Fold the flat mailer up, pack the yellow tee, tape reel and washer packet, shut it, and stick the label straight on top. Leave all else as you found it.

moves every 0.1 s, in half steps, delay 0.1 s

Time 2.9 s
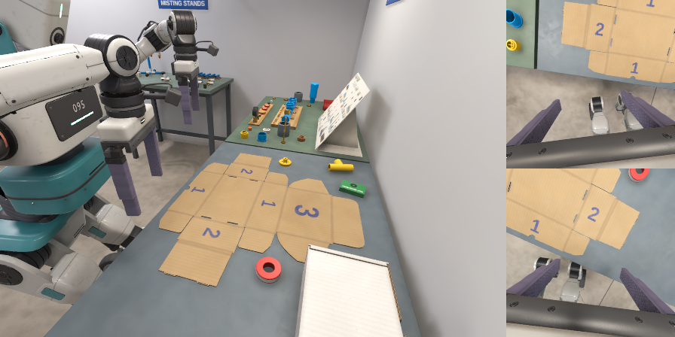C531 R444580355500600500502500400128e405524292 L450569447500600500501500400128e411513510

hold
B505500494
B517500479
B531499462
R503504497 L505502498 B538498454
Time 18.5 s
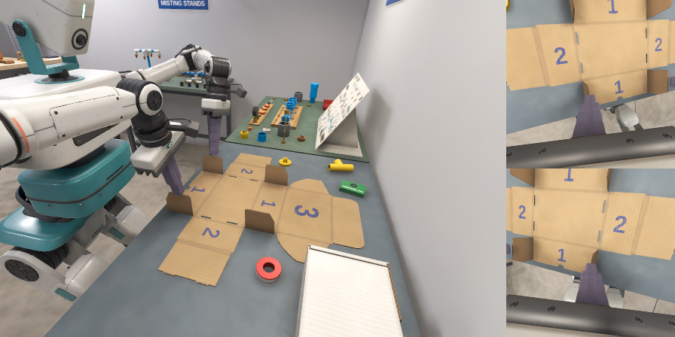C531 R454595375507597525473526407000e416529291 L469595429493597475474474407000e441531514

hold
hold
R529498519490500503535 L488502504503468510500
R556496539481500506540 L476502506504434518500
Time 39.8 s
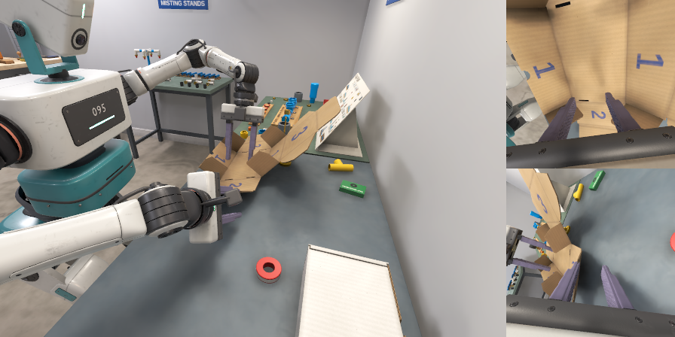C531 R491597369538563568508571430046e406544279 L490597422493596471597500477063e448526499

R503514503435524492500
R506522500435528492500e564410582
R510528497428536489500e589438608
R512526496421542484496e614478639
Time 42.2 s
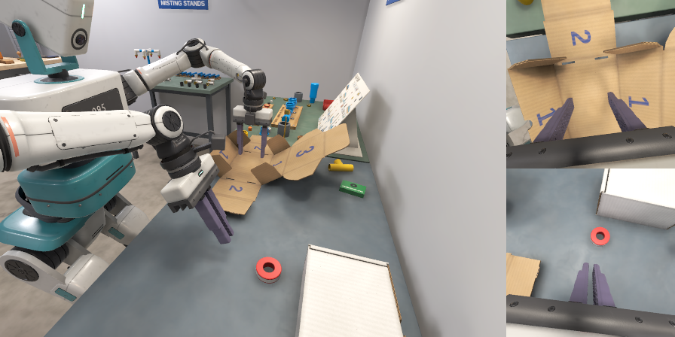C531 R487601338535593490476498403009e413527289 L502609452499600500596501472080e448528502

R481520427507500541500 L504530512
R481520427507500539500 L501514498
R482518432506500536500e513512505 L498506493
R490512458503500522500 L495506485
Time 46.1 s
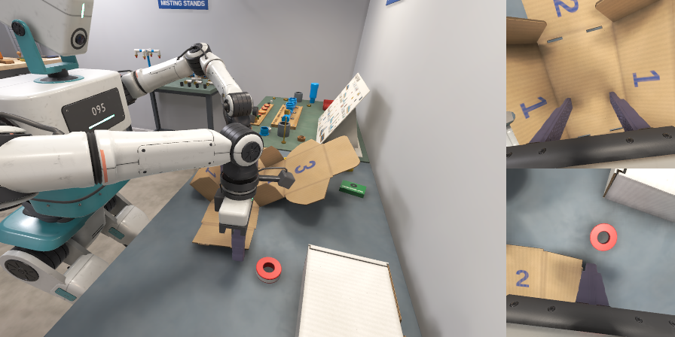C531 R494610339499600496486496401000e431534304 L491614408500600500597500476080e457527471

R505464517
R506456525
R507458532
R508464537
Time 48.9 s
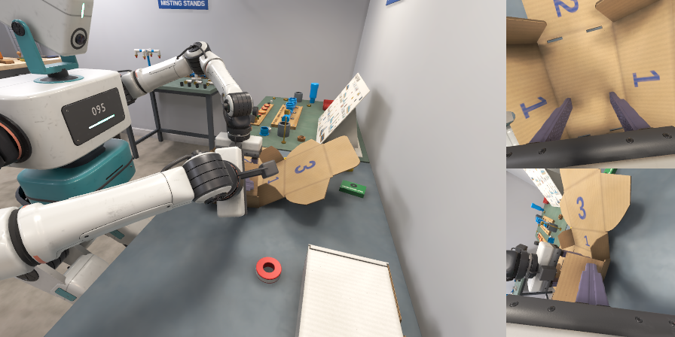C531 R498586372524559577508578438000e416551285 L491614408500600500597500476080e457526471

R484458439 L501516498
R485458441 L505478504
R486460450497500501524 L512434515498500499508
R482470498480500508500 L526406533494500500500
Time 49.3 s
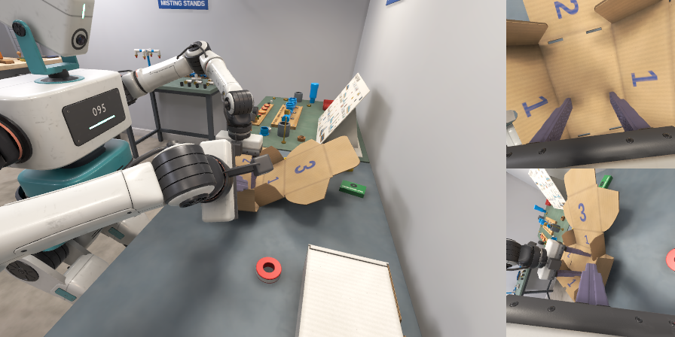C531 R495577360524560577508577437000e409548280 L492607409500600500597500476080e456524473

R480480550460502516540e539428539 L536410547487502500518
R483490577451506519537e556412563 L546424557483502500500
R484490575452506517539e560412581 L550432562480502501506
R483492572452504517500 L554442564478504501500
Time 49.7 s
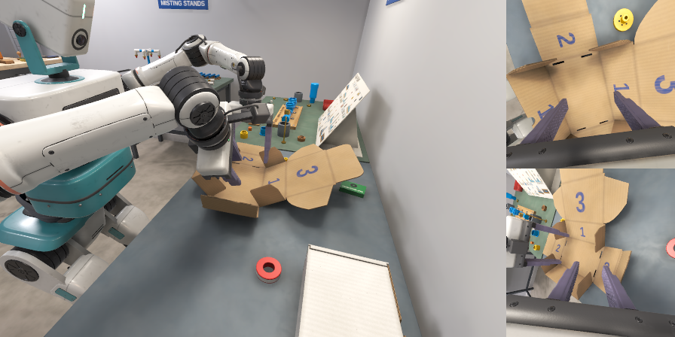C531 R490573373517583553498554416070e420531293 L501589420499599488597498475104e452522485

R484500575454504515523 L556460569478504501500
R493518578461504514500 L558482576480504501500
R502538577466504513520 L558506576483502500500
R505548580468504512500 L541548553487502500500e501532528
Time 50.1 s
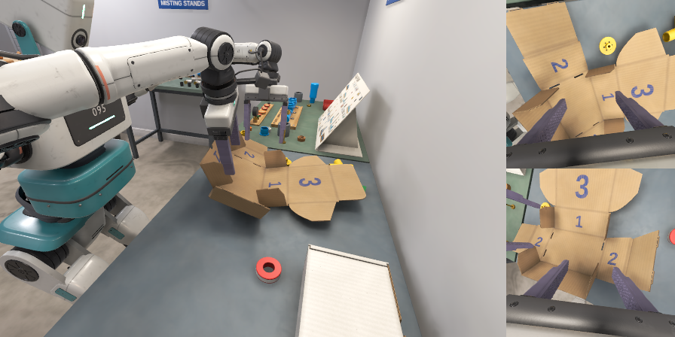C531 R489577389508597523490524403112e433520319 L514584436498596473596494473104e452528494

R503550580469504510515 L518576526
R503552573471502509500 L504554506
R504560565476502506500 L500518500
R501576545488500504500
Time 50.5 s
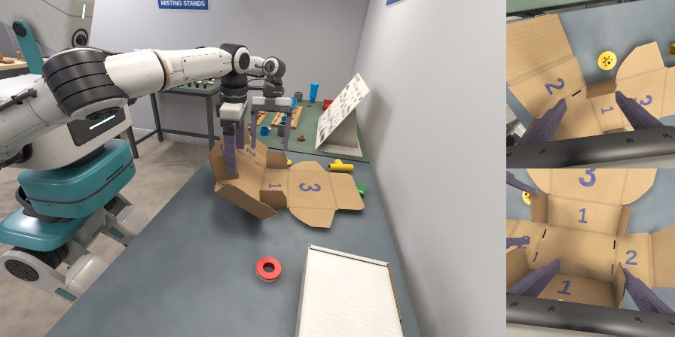C531 R490588405500600501486501401128e440523348 L516595440498595470596493472104e452532497

R502592524e513536524
R504598512501500498500
R502594513
R500570511
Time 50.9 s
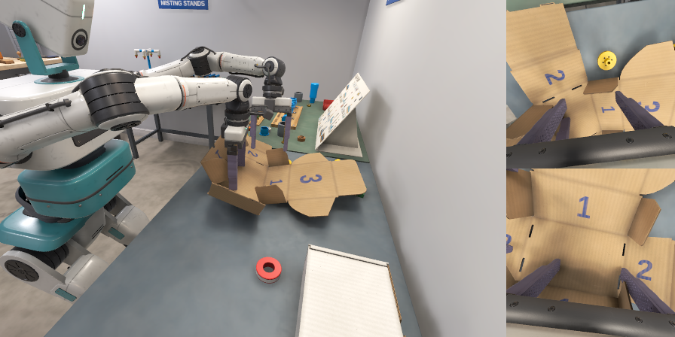C531 R490609410500600499487499401127e443532352 L516595440498595470596493472104e452532497

R501542503
R501524498
R501522498 L500502500
R501524498
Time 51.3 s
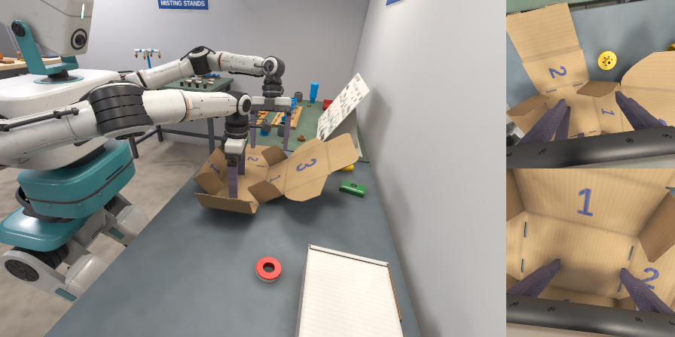C531 R490614410501600500487500401127e444535352 L516595440498596470596493473104e452532497

hold
hold
hold
L518504509500508500500
L533510516500514500500
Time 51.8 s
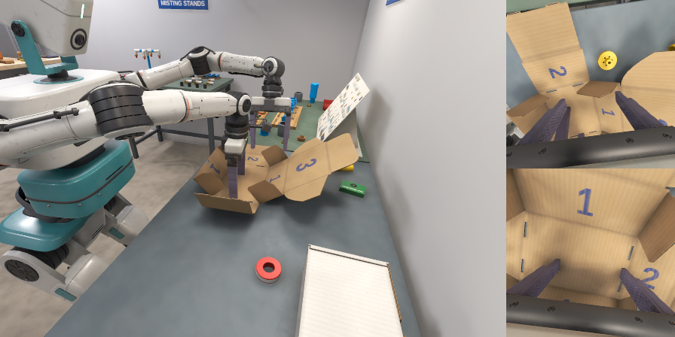C531 R490614410500600500487500401127e444535353 L516595440498596470596493472104e453533496

L523522513499510502500
L506528506500504500500
L492518506500502500500
L480504508500504500500
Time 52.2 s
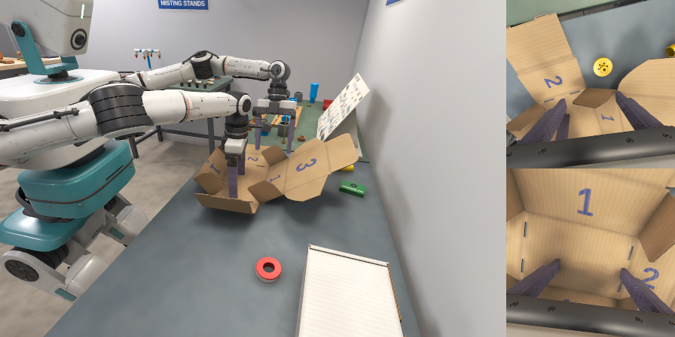C531 R490614410500600500487500401127e444535352 L520599442496595470594493465104e454536495

L469490514499516497500
L458488521499526497500
L454494522499522497500
L453502517499514497500
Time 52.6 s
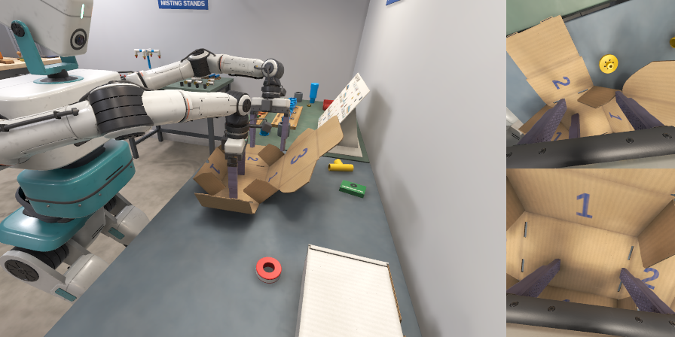C531 R490614410500600500487500401127e444535353 L513596445496595469588489454104e449534504

L469506510498506499500
L488510504
L497510501
hold
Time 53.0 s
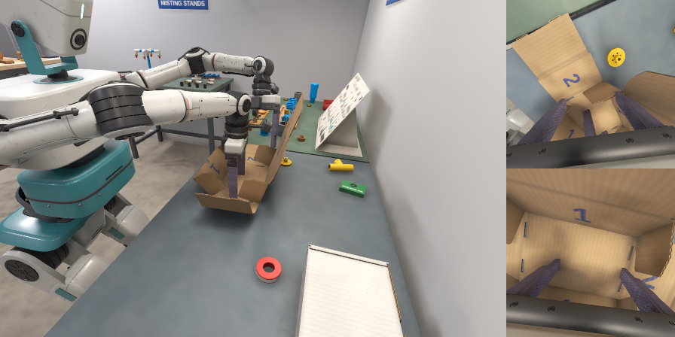C531 R490614410500600500487500401127e444535353 L508595447498595468586485451104e446534509

L497510501
L488514504501502503500
L476518506500504500500
L469522508500504500500
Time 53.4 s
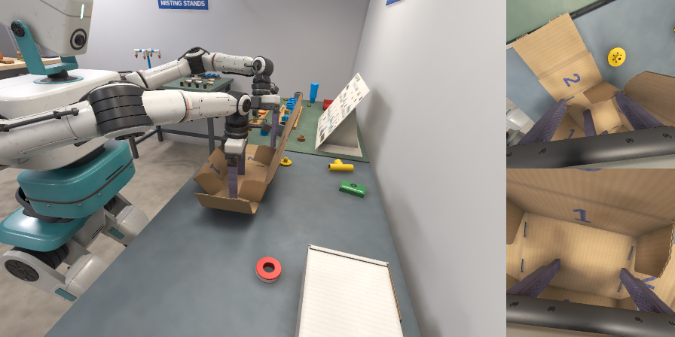C531 R490614410500600500487500401127e444535353 L506595447499594467586484451104e444534512

R500518500500500500463 L471524509501504503500e484500520
R495484509 L481522506
R485444518499500502460 L492520504
R467416516
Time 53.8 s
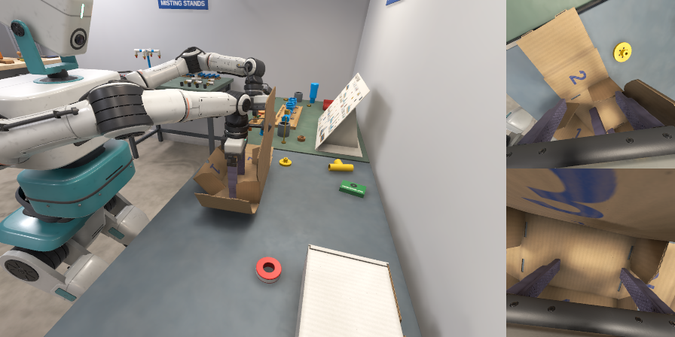C531 R489611412500600500487500401127e443532353 L502596448500594466584481449104e441534515

R450416514503500499460
R447438534513500488460
R446462561523500476460
R445474576530500470462e475448463
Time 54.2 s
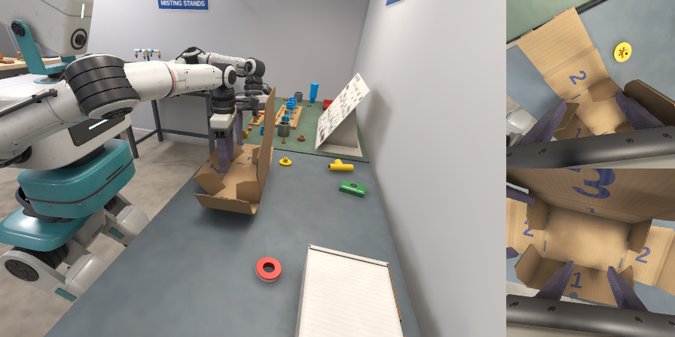C531 R479595418508600506487507401051e438520347 L502596448500594466584481449104e441534515

R447478583535498468466e471450475
R447480583535498468500
R449484582532498469495
R464508576525498477500
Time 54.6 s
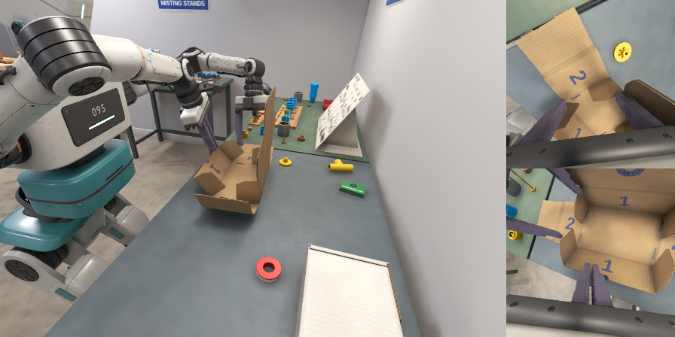C531 R467590436532590530493534406000e432509345 L502596448500594466584481449104e441534515

R482540568517498487500
R502566560
R515574552
R531544526
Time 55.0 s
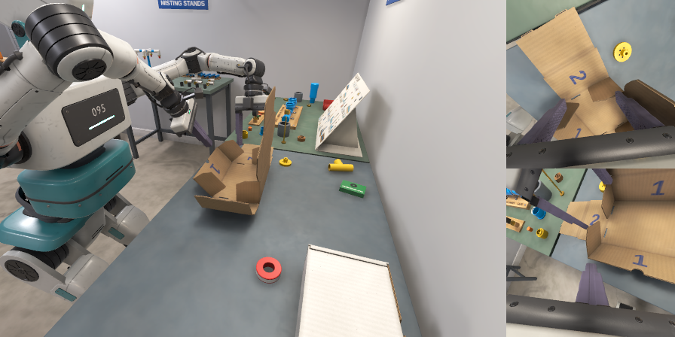C531 R464599450539583539497543410000e433513357 L502596448500594466584481449104e441534515

R542506500e509512499
R539488491
R531490492
R530494494
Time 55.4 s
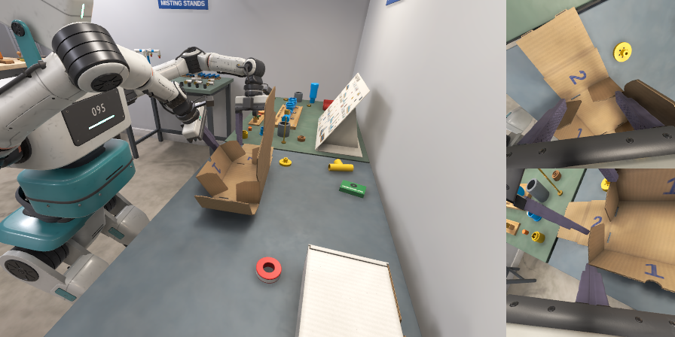C531 R471601451539583539497544410000e435515356 L502596448500594466584481449104e441534515

R536496494
R539502493
R532506493
R521506495
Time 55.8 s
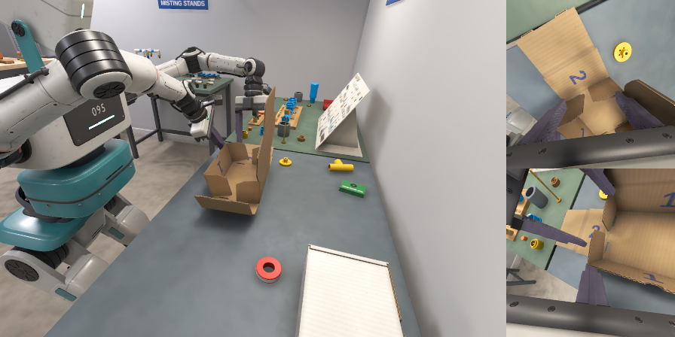C531 R478601450539583539497544410000e437518355 L502596448500594466584481449104e441534515

hold
hold
hold
R507504498 L496510501515492529495
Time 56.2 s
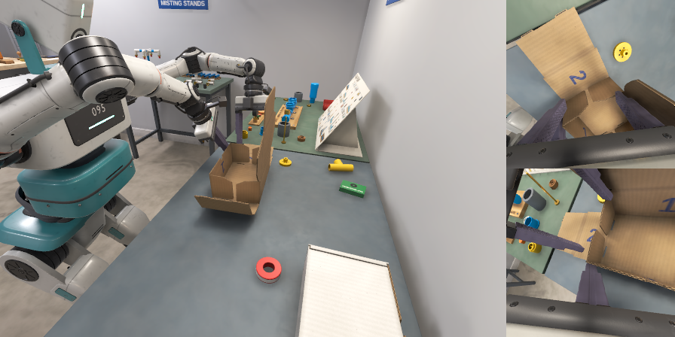C531 R479601450539583539497544410000e437519354 L502596448500594466584481449104e441534515

R509506499 L494500494524480547500
R510506497 L491504484520460539500
L485514482510446519500
L488524492503460503500
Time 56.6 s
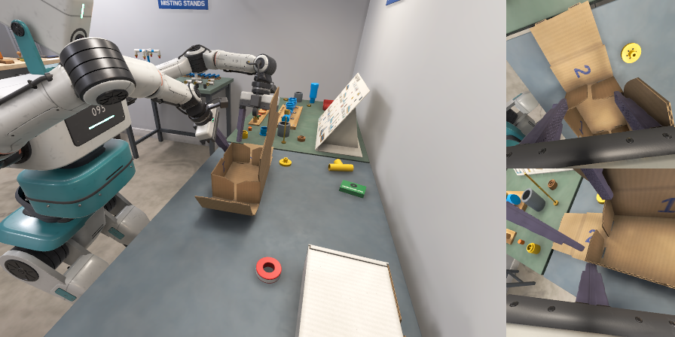C531 R480602449539583540497544410000e438519354 L501593445488595472595503468099e447531506

L492526499501484496494
L492526504503496499500
R496500499 L495526502
R470492483502500501500
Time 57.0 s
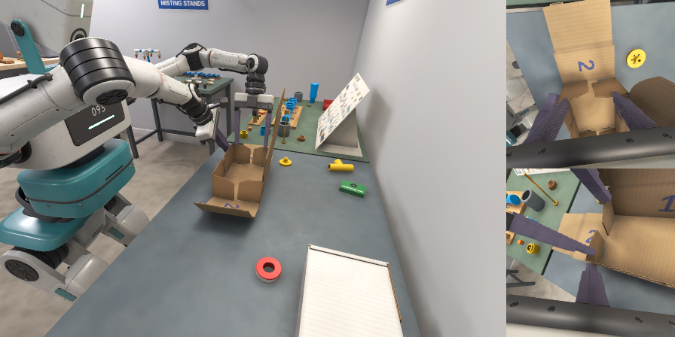C531 R480602449539583539497544410000e438519354 L500594444495595470598499480093e444530509

R442482460505500504500
R448476432509500505500
R467478409510498508500e480480389
R476482400510498512500e475494374
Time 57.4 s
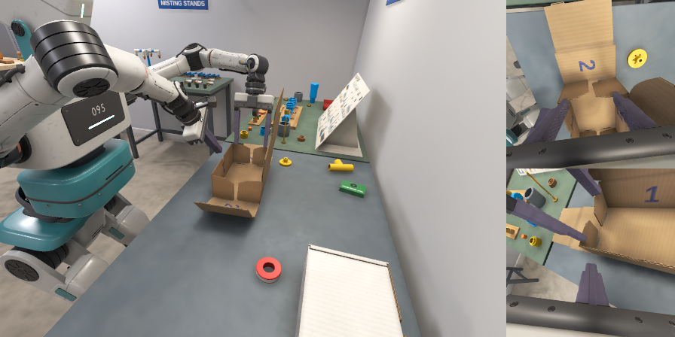C531 R470597438537582544496548412000e434513337 L500594444494595470598500480094e444530509

R477484398510498512500e469508372
R480492397509498510500e464520375
R480500395507498509500e456528380
R480504395506498508500
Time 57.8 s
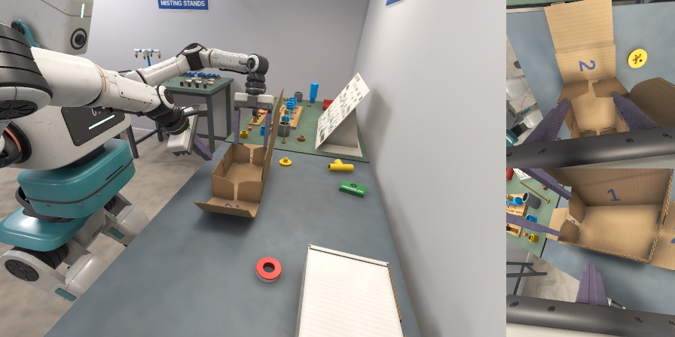C531 R466594415531580551494555417000e425516309 L500594444494595470598500480094e444530509

R482502396506498506500
R483502394506498506500
R483504394506500508500
R487506395506500508500e416556421
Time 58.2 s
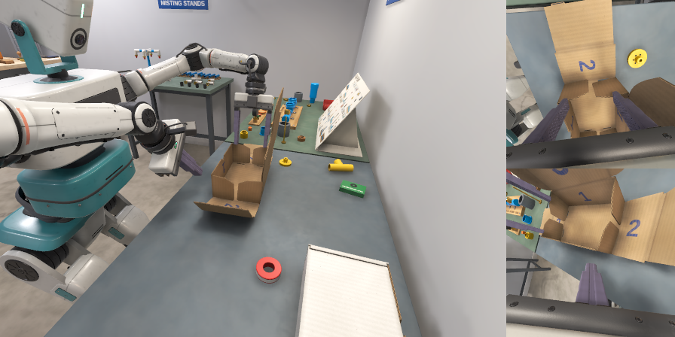C531 R461594392527579555492559420000e409528286 L500594444494595471598500480094e444530509

R490508397506498508500e414556433
R497512395507498509500e416558444
R506518396509498510500e431554462
R519522405509498510500
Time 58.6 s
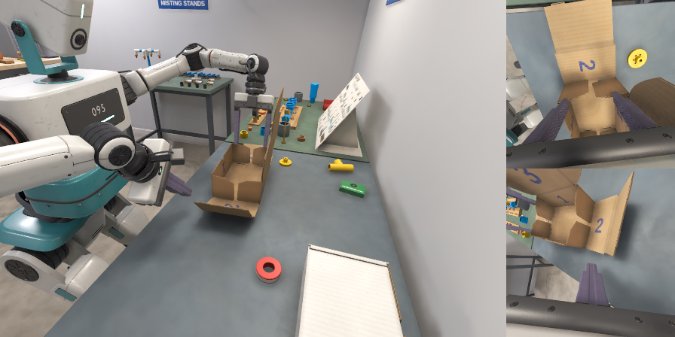C531 R459596369522576560490564424000e391540273 L500594444494595471598500480094e444530509

R533522419509498510500
R562524446507498509500
R590528473504498506500
R603532486502500505500
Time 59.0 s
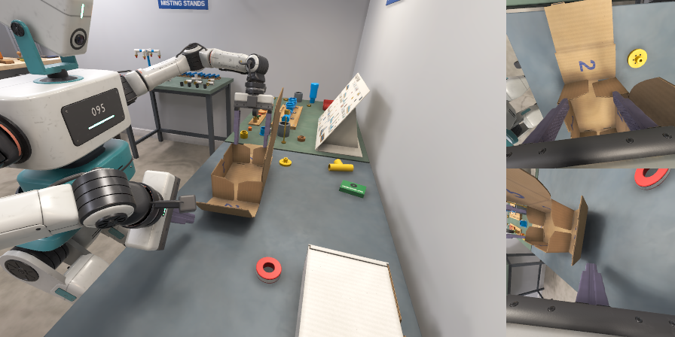C531 R469601354516573566487568428000e396545274 L500594444494595471598500480094e444530509

R603530492504500506500e586504539
R596528517e589502549
R584524545
R552516538
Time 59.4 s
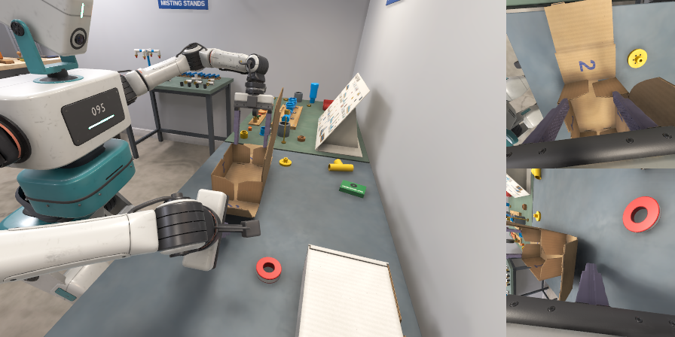C531 R490607356513572568485570430000e415546284 L500594444494595471598500480094e444530509

R520506516
hold
hold
R505502515511502498500 L498526499
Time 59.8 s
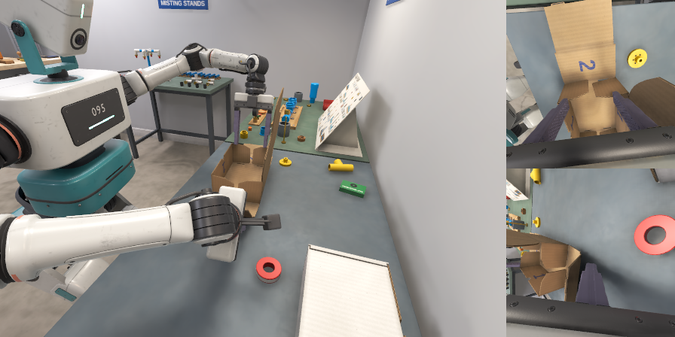C531 R495608359514572568485569430000e417546286 L500594444494595471598500480094e444530509

R509500529521500495510 L497526497
R509488529514500490509
R509472522503500486528
R507466522497500484500
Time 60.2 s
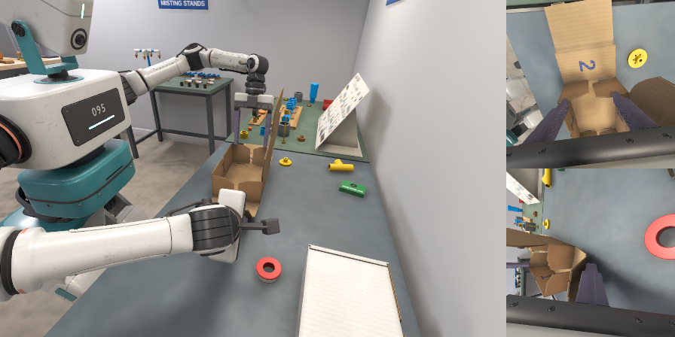C531 R496606364518564574489576436000e416549285 L500594444494596471598500479093e445530509

R507470522497500484540
R510474525501500485536
R513478528505500487500
R510488520503500491500
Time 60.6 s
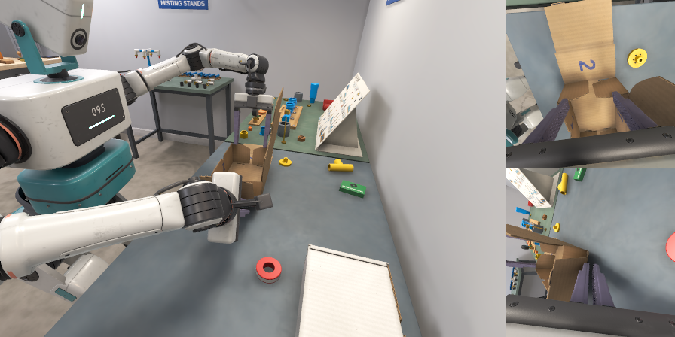C531 R498599369526562574498577436008e415548284 L500594443494596471598500479094e445530509

hold
hold
hold
hold
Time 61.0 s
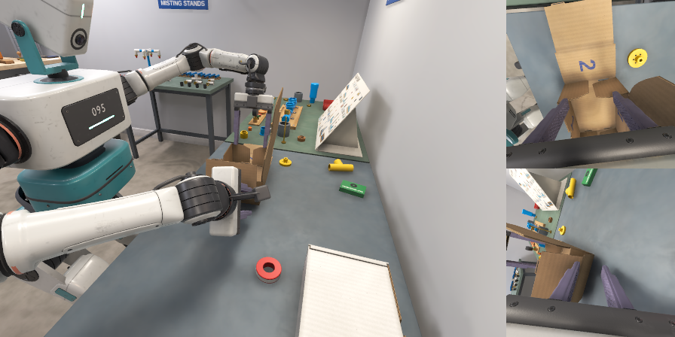C531 R498598371527561575501577437046e415548284 L500594443494596471598500479094e445530509

hold
R502486505503498499500e501490503
R504472512504498495500 Le499502502
R509476529505498493500
R514488545506498494500
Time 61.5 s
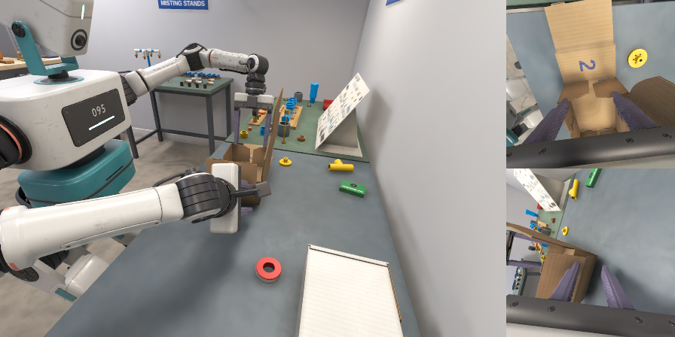C531 R499594373528559576503579438046e415546285 L500594443494596471598500479094e445530509

R516504555506498494500
R514512556507498492500e521532514
R503518556503500491500
R493522555494502492500
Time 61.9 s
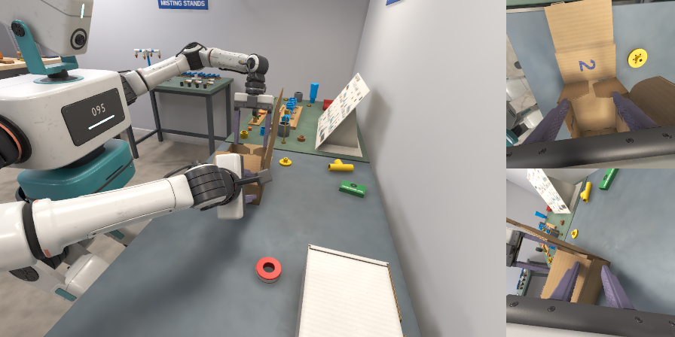C531 R501594384531553579509581443046e420550288 L500594443494596471598500479094e445529509

R490522541473506492500e520446526
R494522521450514493500e523388549
R499518515439520493500e526344588
R504518506435524492500
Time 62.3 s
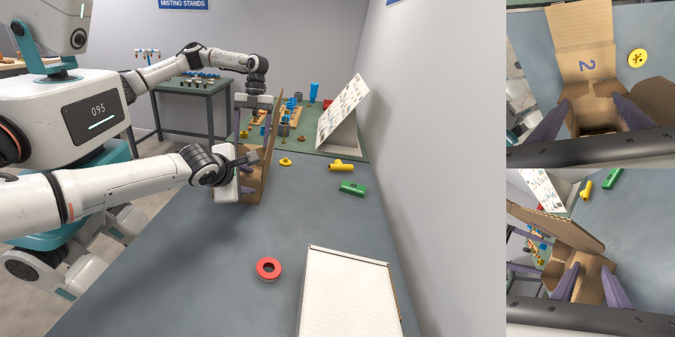C531 R500596392540567562509565424046e425529299 L500594443494596471598500479093e445530509

R506518502435528492500e522378635
R507524498431534490500e535442638
R512526496424542486500e553496653
R514522497437538473496e547520640
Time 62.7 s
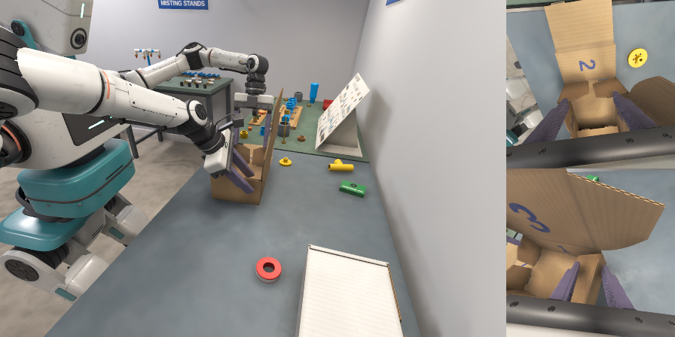C531 R501600392555583511491519402046e433513330 L500594443494596471598500479094e445530509

R512522496465522460500e525516596
R509520486484506460476
R504518482493500472500
R500518487499498485490
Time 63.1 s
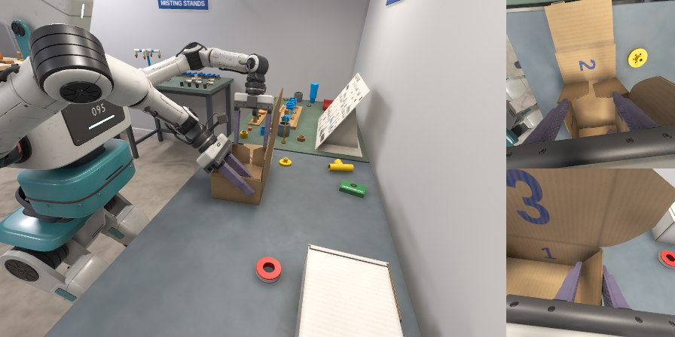C531 R503603390574565484479500402025e436515343 L500594443494596471598500479093e445530509

R498518487498502495490
R498516487499502502490
R501514492501500504492
hold
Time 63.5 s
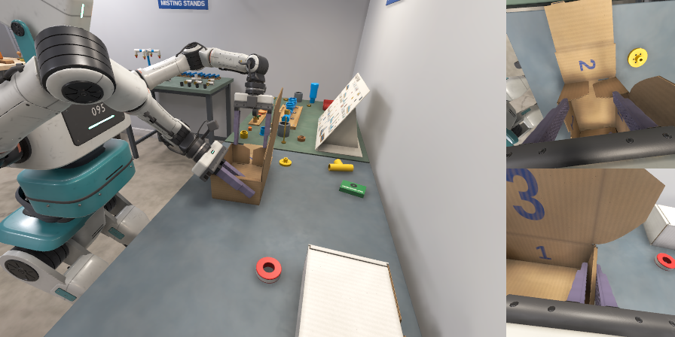C531 R502605388578560484479500402011e436516343 L500594443494595471598500479093e445530509

R501512498
hold
R501512498499502504497
hold
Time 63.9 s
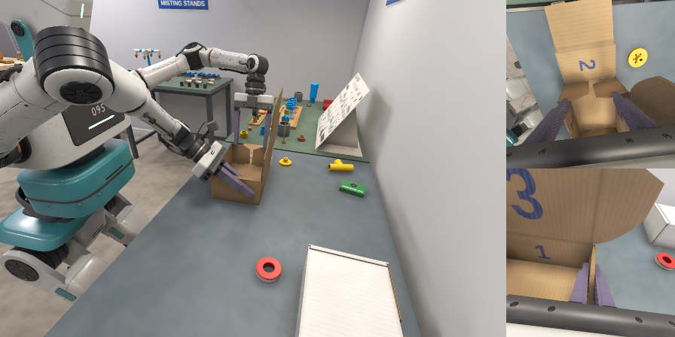C531 R502605388578560484479500402009e436516344 L500594443494595471598500479093e445530509

hold
hold
hold
hold
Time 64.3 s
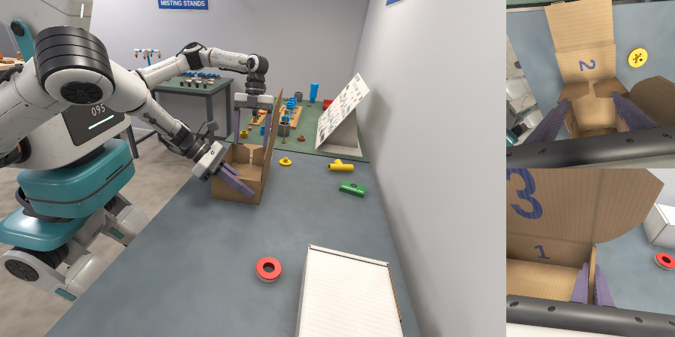C531 R502605388578560484479500402008e436516344 L500594443494596471598500479093e445530509

R501520498
R501528498
R501538498
R501546498
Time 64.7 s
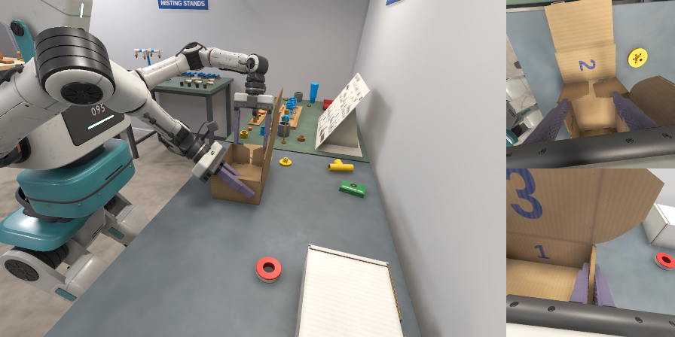C531 R502606388578560483479500402009e437517344 L500594443494596471598500479093e445530508

R501550498
R499558497502500507500
R501564498
R501564496
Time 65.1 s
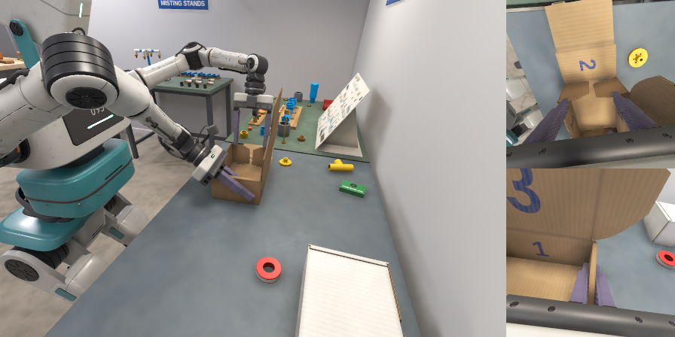C531 R502609388577562484479500402010e438519343 L499593443494596471598500479093e445530508

L503526499
R506556496
hold
hold
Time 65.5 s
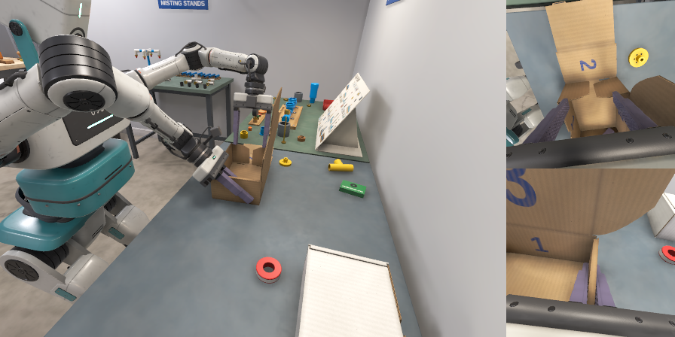C531 R501610388574565485479500402009e438519343 L499594443494596471598500479093e445530508

R508540496497500490507
R505528498497502490500 L503520499
R507514498 L503498499
R507498498 L504474506501500498495
